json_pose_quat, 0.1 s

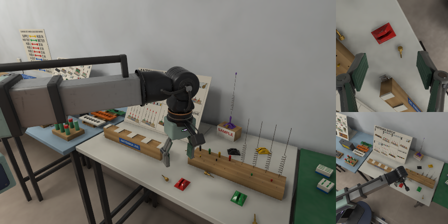R 423 530 118, -4 2 -100, -49 -87 0, 68. Base. Camera 665 128 476, -52 75 -41, 83 56 -2
{"arm": {"position": [0.423, 0.530, 0.118], "rotation": [0.005, -0.967, 0.255, 0.020], "gripper": 0.068}, "base": [0.000, 0.000, 0.000]}

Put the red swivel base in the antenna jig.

{"arm": {"position": [0.452, 0.528, 0.078], "rotation": [0.026, -0.959, 0.267, 0.092]}}
